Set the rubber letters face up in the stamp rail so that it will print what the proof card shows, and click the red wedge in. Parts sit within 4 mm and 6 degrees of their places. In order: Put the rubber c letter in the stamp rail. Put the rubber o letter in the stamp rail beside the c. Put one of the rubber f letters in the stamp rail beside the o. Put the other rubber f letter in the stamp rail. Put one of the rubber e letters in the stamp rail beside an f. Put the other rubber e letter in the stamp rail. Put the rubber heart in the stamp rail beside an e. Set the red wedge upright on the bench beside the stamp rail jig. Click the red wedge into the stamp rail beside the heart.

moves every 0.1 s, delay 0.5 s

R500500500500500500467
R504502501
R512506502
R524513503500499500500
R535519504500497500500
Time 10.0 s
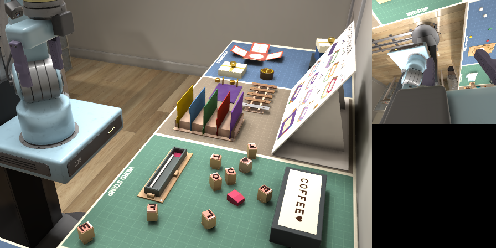C531 R441568410500600500464500407072e402501480

R543524506500494500500
R547528507500492500500
R548529508500491500500
R548529507500490499500
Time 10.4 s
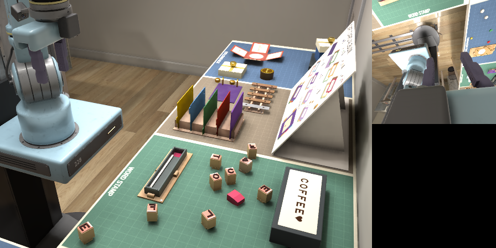C531 R445569410500600500464500407041e403501479

R547530507500490499500
R547531507500490499500
R546531507500489500500
R546531507499489500500
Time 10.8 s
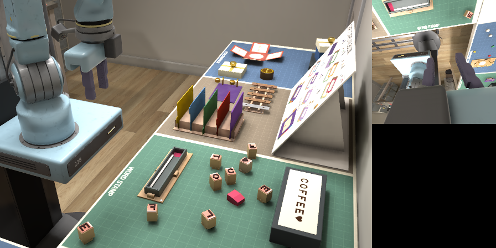C531 R463580413499600501473500404039e409502470

R546532506499490499500
R545532506500490499500
R544533506500490500500
R544534506500490500500
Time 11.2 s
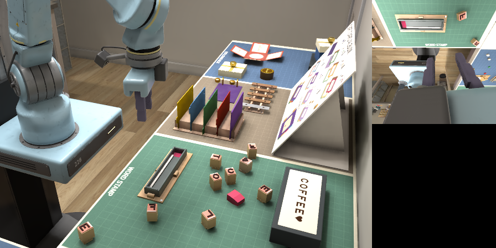C531 R484593416500600501488501401039e422506458

R542535505500491499500
R540537505500492499500
R533535504500495499500
R523530503499497500500
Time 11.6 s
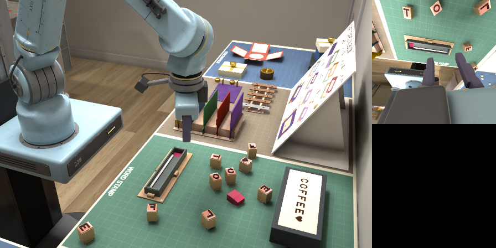C531 R503607418500600501504501400039e437513448

R513521501
R505512500
R501505499
hold
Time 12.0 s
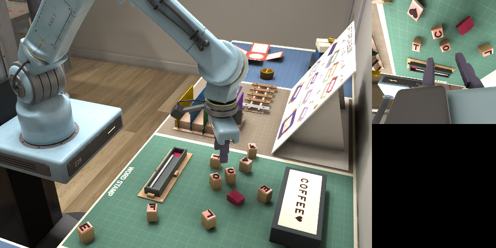C531 R521623421500600501517501401039e454525441

hold
hold
hold
hold
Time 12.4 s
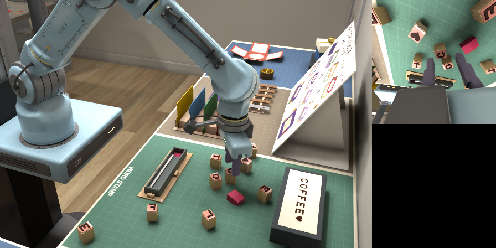C531 R526631421500600500518500402039e462532440

R499505500
R499511501501500500500
R499514501
R500513499500500500488
R500509499
R500505499500500500464
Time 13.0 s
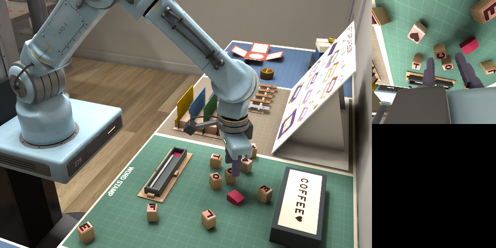C531 R526631421500600500518500402039e462532439

R500501499
hold
hold
R500499500
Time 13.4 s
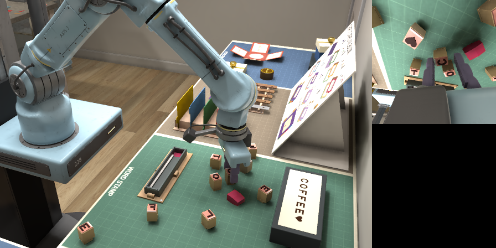C531 R526637421500600501518501402032e464535438

R500494500
R500486500
R497476500500498500500
R491471499500494500500
R476473496500485500500
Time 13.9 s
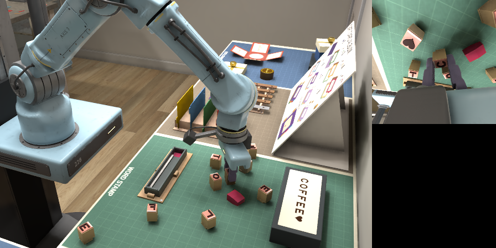C531 R526637421500600501518501402023e464535438

R463480493500476500500
R454488491500469500500e460480490
R452496490500466500500
R452502489500466500500
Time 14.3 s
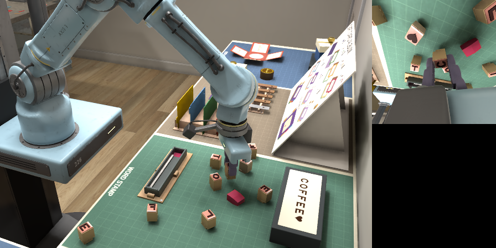C531 R526633421500600501518501402023e462532439

R453505490500467500500
R455509489500469500500
R459512489500472500500
R469513491500481500500
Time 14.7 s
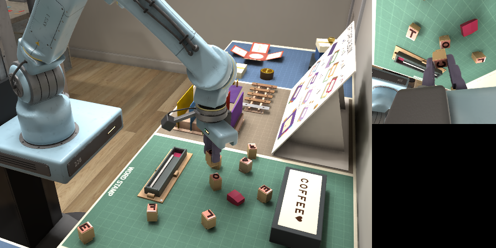C531 R511623419500600500550500413023e448523438

R480513493500490500500
R490510496
R496506497
hold
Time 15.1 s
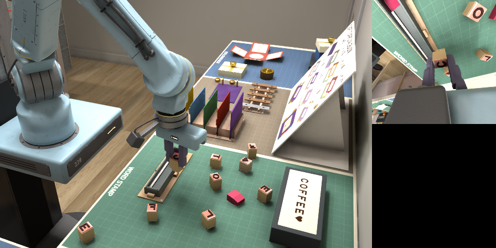C531 R491625414501600500585500447023e433519434

hold
hold
hold
hold
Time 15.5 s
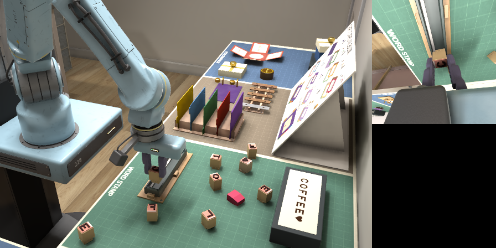C531 R481630411501600501593500465023e429519431

R500503500500500501500
R500507499501500501500
R500509498
R499509498
R500507499
R500505499500500500511
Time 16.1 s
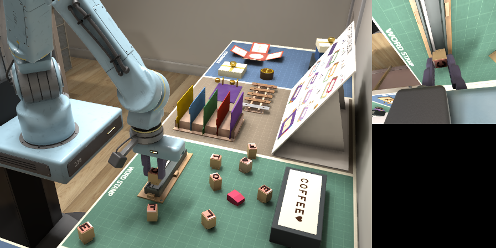C531 R481630411501600500593500464023e429519430

hold
hold
hold
R499498500500500500505
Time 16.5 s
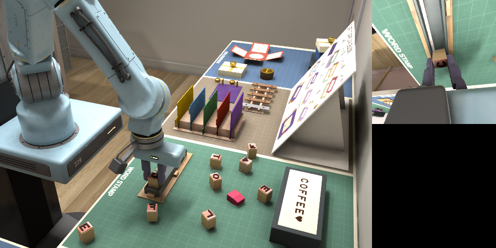C531 R481634410500600501593501464023e430521428

R499492500
R500485501500501500500
R510482504500506500500
R524483506500513500500
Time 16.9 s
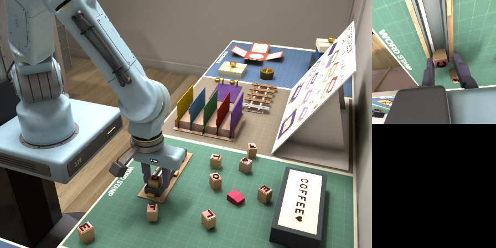C531 R481635410500600501593501464034e431522427

R540489508500525501500
R549495510500536500500
R554499511499541500500
R552502510499539500500
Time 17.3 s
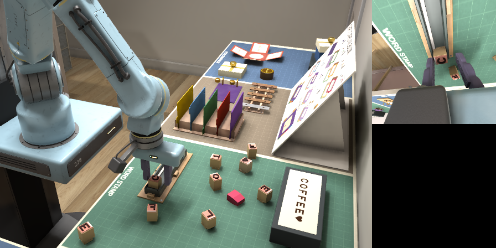C531 R480632410500600501593501464039e429520429

R543507507500530500500
R531510505500519500500
R517508502500509500500
R507506501
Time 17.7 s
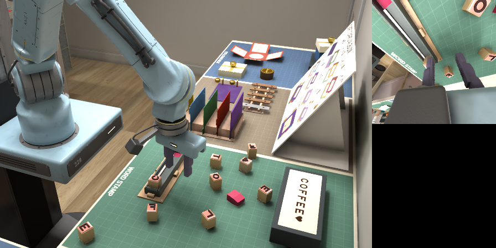C531 R496627413500600501575501434039e438521433

hold
hold
hold
hold
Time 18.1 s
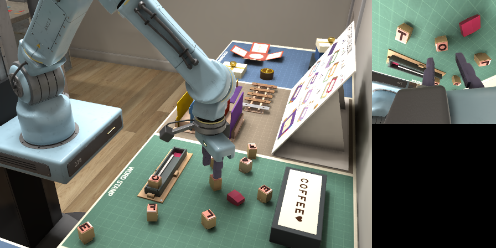C531 R513628416500600501540501408039e453528436

hold
R500506500
R500512500499501499500
R501515499
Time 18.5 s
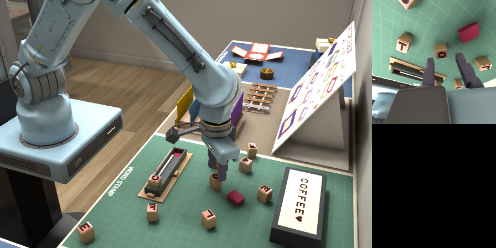C531 R516631417500600501536501407039e455529436

R500514499500500500488
R501510498
R501504498500500500461
R500501499
hold
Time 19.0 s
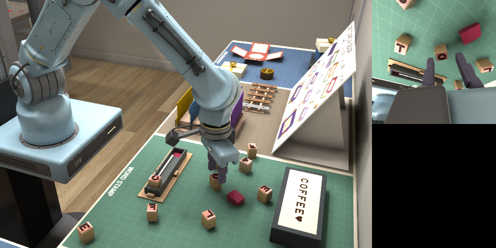C531 R516633417500600500536500407039e456530435

hold
R500500500
R498495500500499500500
R494488501500497500500
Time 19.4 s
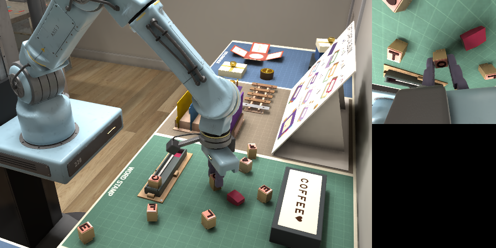C531 R516637416500600500535500406024e458532434

R482484501500488500500
R469484501500478500500
R459486501500469500500
R455489501500463501500
R454493499500462501500
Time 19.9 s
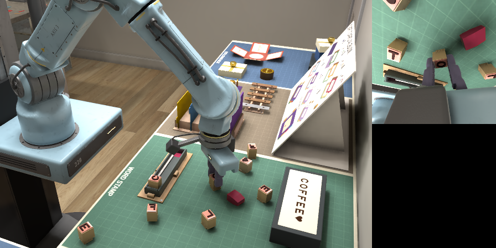C531 R516637416500600500536500407023e457532434

R456497498501465500500
R465502498501476500500
R476506498500487501500
R488506498500494501500
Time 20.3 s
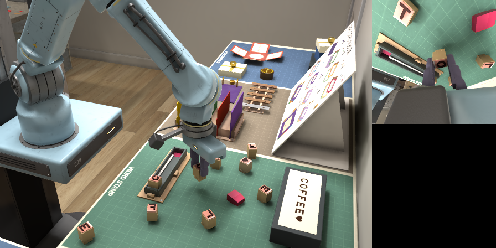C531 R504630417501600500562500421023e446524434

R495504499
hold
R501501500
hold
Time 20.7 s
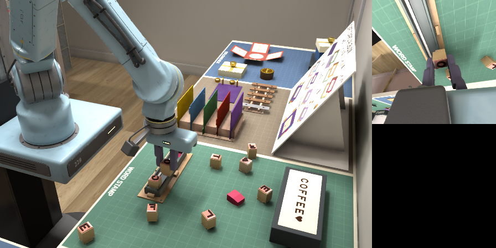C531 R486629416500600501591500459023e432518433

hold
hold
R500503499
R499506499
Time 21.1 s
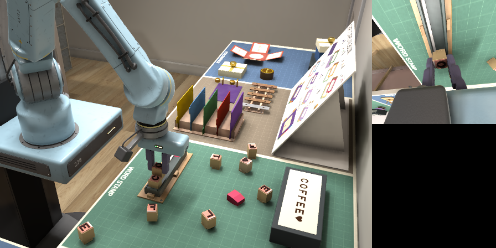C531 R483630416499600501593501464023e431518432

R499509499500499501500
R499509499
R500507498
R499504498500500500511
hold
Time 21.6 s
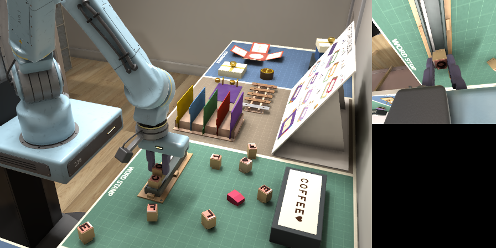C531 R483631416499600501593501464023e432519432

hold
hold
R500499500500500500505
R499492500
